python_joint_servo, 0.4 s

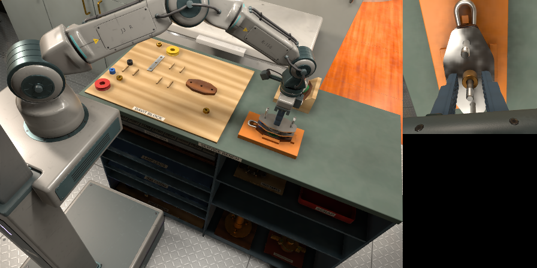R joints 44 66 -29 58 30 62 20, 427 -565 897, 0 0 -100, 100 -3 0, 29. Torso joints 586. Base. Camera -315 -535 1585, 62 20 -76, 38 -92 7
arm.servo_j([0.765, 1.160, -0.502, 1.021, 0.521, 1.075, 0.356])
arm.gripper.move(0.029)
torso.move(0.586)
base.move(0.000, 0.000, 0.000)

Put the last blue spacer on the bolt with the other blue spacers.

arm.servo_j([0.762, 1.130, -0.507, 1.029, 0.512, 1.094, 0.358])
